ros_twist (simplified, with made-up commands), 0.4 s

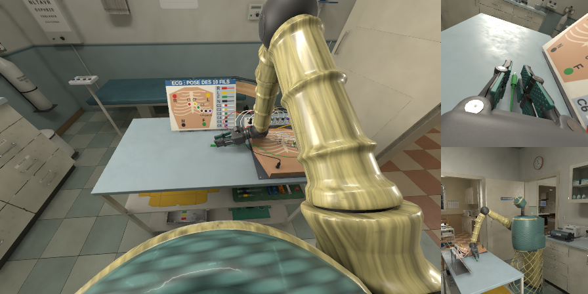R 712 -81 871, 15 92 -36, 99 -16 0, 21. Base. Head -8 47. Camera 129 -11 1452, 68 -9 -73, -14 -99 0

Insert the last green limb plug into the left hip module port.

twist: {linear: {x: 0.015, y: 0.015, z: -0.013}, angular: {x: 0.00, y: 0.00, z: 0.00}}
gripper: {position: 0.021}
cmd_vel: {linear: {x: 0.000, y: 0.000}, angular: {z: 0.000}}
head: {pan: 0.00, tilt: 0.00}
